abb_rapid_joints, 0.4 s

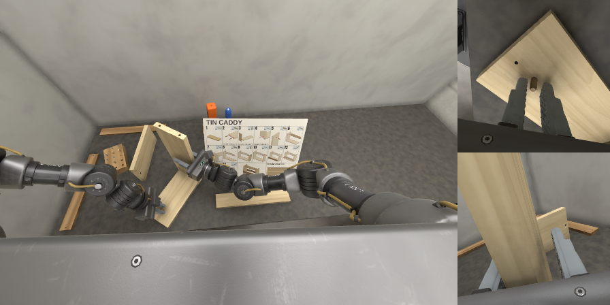R joints 42 7 -104 83 35 -7 -134, 470 181 181, 50 86 -1, 86 -50 -2, 42. L joints 66 53 -124 120 -32 -28 54, 296 273 40, 0 -26 -97, 100 9 -3, 17. Torso joints 862. Base. Camera 119 -2 763, 53 -2 -85, -3 -100 0
T_ROB_R: MoveAbsJ [41.5,7.5,-103.8,83.2,35.4,-7.5,-134.4], vmax, fine, tool0;
T_ROB_R: g_MoveTo 41.8;
T_ROB_L: MoveAbsJ [66.1,52.5,-124.4,119.6,-31.8,-27.8,54.2], vmax, fine, tool0;
T_ROB_L: g_MoveTo 17.0;
Set_torso [862.1];
Set_base [0.0,0.0,0.0];

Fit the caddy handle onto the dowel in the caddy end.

T_ROB_R: MoveAbsJ [40.6,12.6,-105.2,90.0,37.3,-8.1,-137.4], vmax, fine, tool0;
T_ROB_L: MoveAbsJ [68.9,53.9,-124.0,123.3,-35.0,-28.0,56.9], vmax, fine, tool0;
T_ROB_L: g_MoveTo 57.0;
Set_base [-0.1,0.0,0.0];
